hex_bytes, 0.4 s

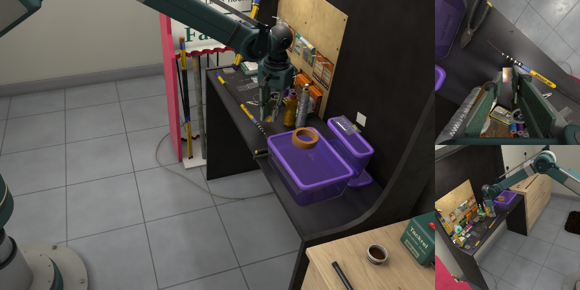R 211 829 1137, 1 100 0, -81 0 59, 24. Camera 889, 1 66 76, 100 -1 0

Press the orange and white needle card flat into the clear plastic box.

71A9BA7977FD81147EDC5
